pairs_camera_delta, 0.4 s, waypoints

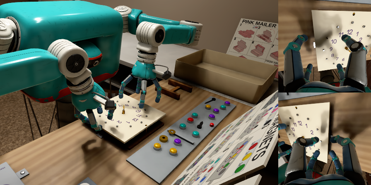R -113 73 616, 19 69 69, -98 21 6, 43, tips 0 -29 123, 28 0 123, 0 28 123, -28 0 123. L 2 17 739, -16 93 34, 9 36 -93, 111, tips 0 62 123, 62 0 123, 0 -62 123, -62 0 124. Base. Camera 419, 6 -89 -46

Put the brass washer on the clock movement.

R: position x=+9 y=-6 z=-40 rotation rx=-5.1 ry=-12.8 rz=-8.7 grip=-20 thumb thumb_x=+0 thumb_y=+12 thumb_z=-3 index index_x=-16 index_y=+0 index_z=-5 middle middle_x=+0 middle_y=-15 middle_z=-4 ring ring_x=+17 ring_y=+0 ring_z=-5 | L: position x=+23 y=-10 z=-29 grip=-28 thumb thumb_x=+0 thumb_y=-13 thumb_z=+0 index index_x=-17 index_y=+0 index_z=+0 middle middle_x=+0 middle_y=+17 middle_z=+0 ring ring_x=+17 ring_y=+0 ring_z=+0 | base forward=+0 left=+0 turn_left=+0.0
